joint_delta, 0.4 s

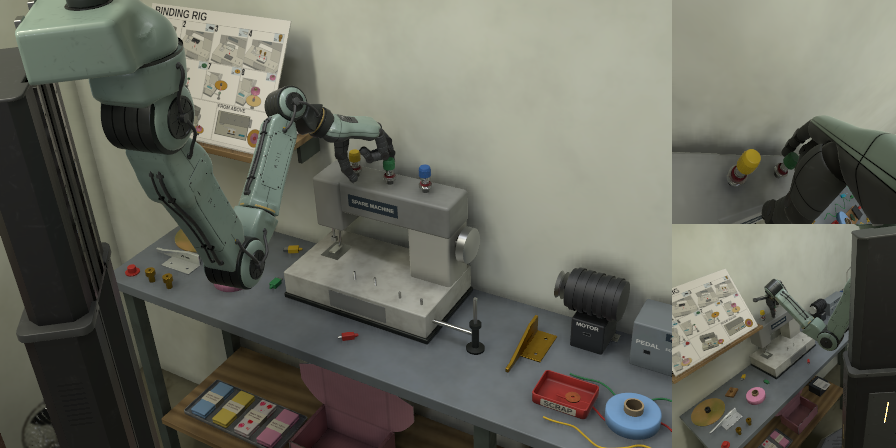R joints -60 18 116 -37 -93 34, 465 431 325, 25 5 -97, 95 17 26, 48, tips 20 10 148, 25 103 150, 8 52 90, -13 48 80. Torso joints 711. Base. Camera 287 -1256 1205, 4 86 -52, 99 -10 -9

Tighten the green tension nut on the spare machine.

R572506506629533368484t502516480i494498498m500500499r500500500 B500500499
